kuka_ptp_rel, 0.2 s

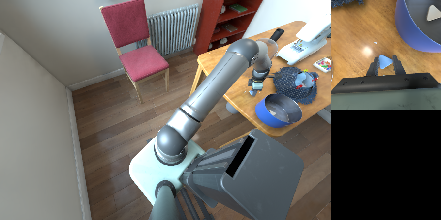R joints 88 57 -16 71 -6 41 -119, -117 -678 740, -32 -17 -93, -46 89 0, 35. Torso joints 403. Base. Camera -22 102 1396, 33 -35 -88, -72 -69 0

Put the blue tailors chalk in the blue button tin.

PTP_REL {A1 0.00, A2 -2.48, A3 -0.51, A4 -0.41, A5 0.06, A6 3.38, A7 0.73}
GRIP(25.3)
